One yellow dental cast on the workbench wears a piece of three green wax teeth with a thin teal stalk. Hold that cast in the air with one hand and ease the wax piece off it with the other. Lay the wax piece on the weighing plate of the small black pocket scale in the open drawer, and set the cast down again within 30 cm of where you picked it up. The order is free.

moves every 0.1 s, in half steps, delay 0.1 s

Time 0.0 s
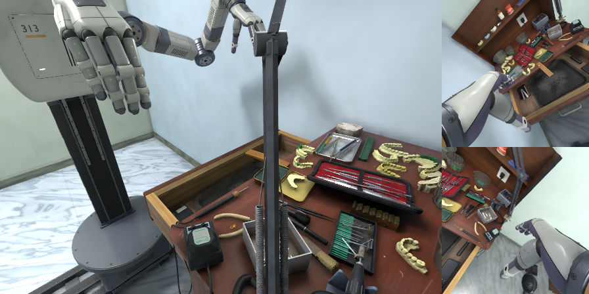C529 R463520332500600500563500423096t515488623i521606624m504606625r487607622l472604602e370488322 L520518448500600500437500577096t515512623i521394624m504394625r487393622l472396602e479525522

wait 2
Li501500500r500511501l500502501
Li502500500m501500500r500542494l502524507
Lm502500500r502564467l506554496
Li502500500r503552448l507562468
Lr502523454l504539454
Lr501503475l502512463
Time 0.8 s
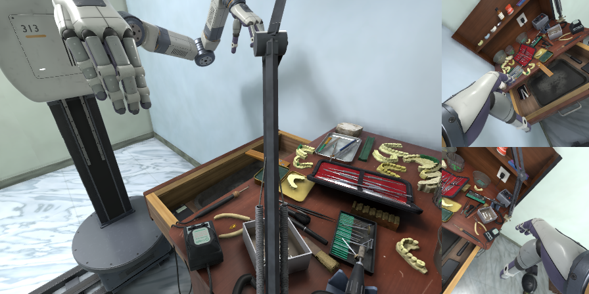C529 R463520332500600500563500423096t515488623i521606624m504606625r487607622l472604602e370488322 L520518448500600500437500577096t515512623i523394624m506394625r489457592l477449599e479525522

Ll500499483
hold
Rm500498500 Lr500500499
Ri498500500m500481499r500489501l500498501 Lr500500499l501500499
Ri496500500m500456485r500458494l502476507
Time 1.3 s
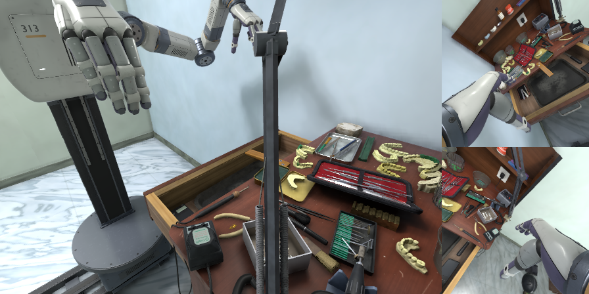C529 R463520332500600500563500423096t515488623i521606624m504606625r487607622l472604602e370488322 L520518448500600500437500577096t515512623i524395624m506394625r490460567l478461561e479525522

Ri495500500m502444462r502436467l506446496
Rm502458456r503448447l507438468
Ri498500500m502481468r502475456l504461454
Rl502488462
Rm500499494l500500484
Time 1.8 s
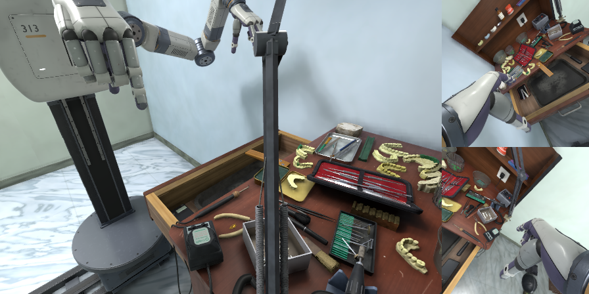C529 R463520332500600500563500422072t515488623i516604624m506544582r490539575l478538577e370488322 L520518448500600500437500577096t515512623i524395624m506394625r490460566l479461560e479525522

Rm500500495r500501495l501500495
hold
Le505512489
Rl500501499 Le506520483
Rt500503501i500497501 Lt500497501i500504501m500504500e507520481
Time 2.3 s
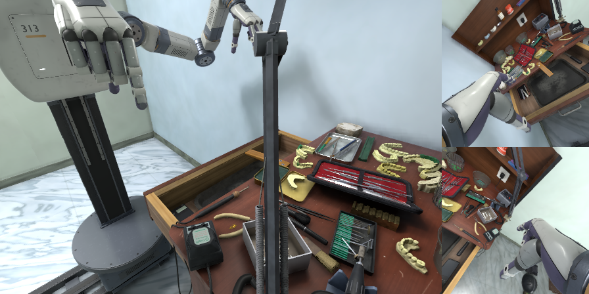C529 R463520332500600500563500423072t515488623i516605624m506543574r490540567l479538560e370488322 L520518448500600500437500577096t515512623i524395624m506394625r490460566l479461560e479526521

R501504506499498502500t500512501i499489501 L503508492500506500500t500488501i500515501m500512500
R500506512496494502500 L505518482500512500500m500512500
R500510519492488505500t500513500i500487500 L509532470499522502500t500487500i500511500m500512500
R501514524490484505500t500511500i500488500 L510542462501528503500t500489500m500512500
R501520532487482509500t500513500i500487500 L513548454501534503500t500494500i500505500m500505500
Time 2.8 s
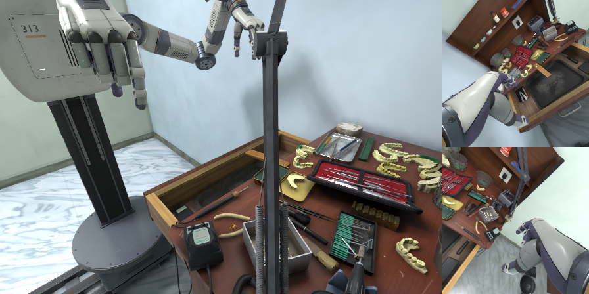C529 R463521334499600497566499425053t515500624i515593625m506543574r490540566l479539560e371488322 L521522445499600500443500582076t515500624i524410625m506407625r490460566l479461560e480528518

R501522536486480510500t500514500i500487500 L514552448498536503500t500494500m500505500
R501524539485478509500t500512500i500488500 L516554446498538503500t500498500i500499500m500501500
R501524539485478509500t500510500i500488500 L516554446498538503500t500488500i500503500m500506499r500500498l500500498
R501524539485478509500t500509500i500488500 L516552446499538502500t500496500i500502500m500502500r500500499l500500499e524466485
R499524539486478510500t500508500i500489500 L516554446499538502500t500488499i499508499m500506499r500500498l500500498e527470477
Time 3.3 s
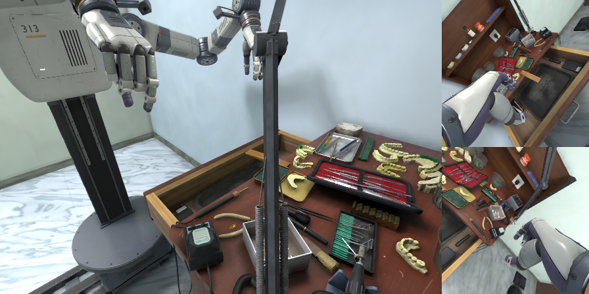C529 R463527342492598484579496439025t515519624i515573625m506543574r490540566l479539560e374487324 L525535432496600501472498596061t515490624i524413626m506415625r490460566l479461560e484523517

R499524539486478510500t500509500i500495500 L516554446496538502500t500505500i500501500m501499501r500500501l500500501e529490462
R500524540484478511500t500505500i500495500 L517554447496538502500i500499500e529526440
R501522539484478511500t500507498i501492498r500500499l500500499 L517554447498538503500
R501524539485476509500t500502500i500498500l501500500 L514556445498538503500
R500524538485476509500t500508498i501492498l500500499 L514554445499538502500
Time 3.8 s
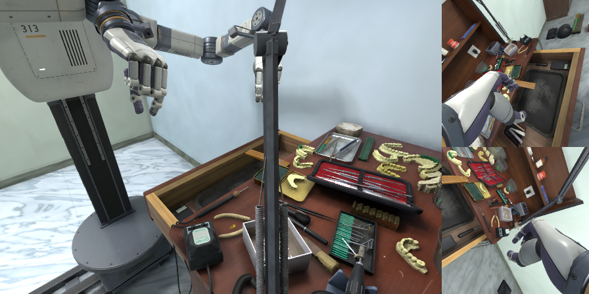C529 R463533352488594468590497456008t515529624i515562625m506543574r490540566l479539559e380487327 L529549418494600501506499600058t515490624i524416625m507416626r490460566l479461560e491525504

R499524539485478509500t500499501i500503501l500500501 L514554445499538502500
R499524539486478510500t501505499i501494499l500500499 L514554445499540502500
R500524538486478510500t500498501i499504501r500500501l500500501 L516554446499538502500
R500522533487480509500i499503501 L513550449501536503500
R499518531488482507500 L513548454502534501500
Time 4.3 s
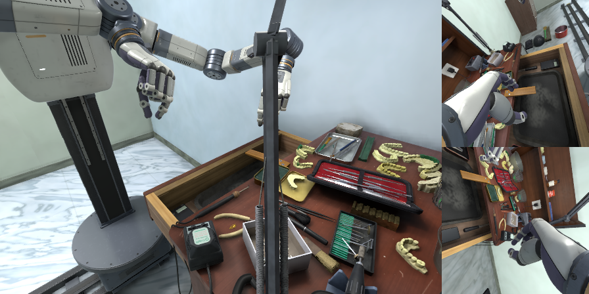C529 R463538361488588455596500474002t516534624i516557625m506543574r490540566l478539559e385486332 L532562405492600502537501593059t515490624i524416625m507416626r490460566l479461560e495534481

R498516525491486506500 L510540462500528500500
R499512521492490505500 L508530469500520500500
R500506512 L504516483500512500500
R500502504 L502506494
R500500500500498500500
